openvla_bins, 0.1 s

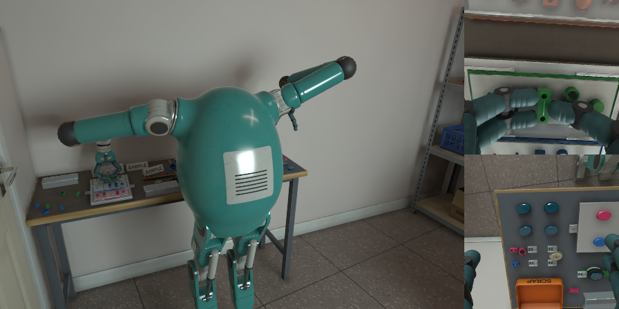R 259 -125 1653, -1 92 38, -92 15 -37, 126, tips 0 -75 146, 12 74 147, -12 74 147. L -591 115 1558, -2 92 38, 92 -13 36, 8, tips 0 15 129, 12 -11 130, -12 -11 130. Base. Camera 722, 1 -93 -38

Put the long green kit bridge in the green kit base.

128 128 128 128 128 128 255 128 128 128 128 128 128 128 128 128 128 128 128 128 128 128 15 128 130 128 128 128 128 128 128 128 128 128 128
